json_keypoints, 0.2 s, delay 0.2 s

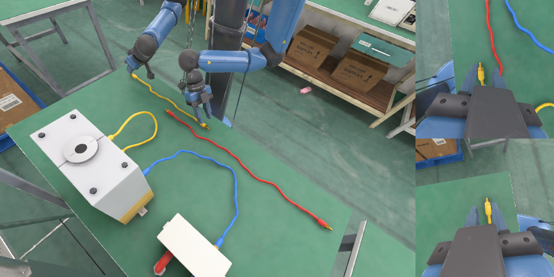R 220 -321 66, -12 -62 -78, -98 19 0, 30. L 315 110 67, 22 45 -87, 90 -44 0, 34. Base. Camera 767 294 663, -52 -18 -84, -45 89 8
{"right": {"points": [234.4, -246.3, 159.3, 244.6, -325.4, 66.3, 195.5, -316.1, 66.3]}, "left": {"points": [288.6, 56.5, 170.5, 339.4, 98.5, 66.6, 291.1, 122.4, 66.6]}, "base": [0.0, 0.0, 0.000]}

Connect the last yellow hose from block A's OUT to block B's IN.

{"right": {"points": [231.1, -251.2, 155.8, 239.1, -331.9, 63.9, 190.3, -321.2, 63.9]}, "left": {"points": [284.8, 51.5, 167.6, 334.4, 94.7, 63.7, 285.5, 117.4, 63.8]}, "base": [0.1, 0.0, 0.000]}
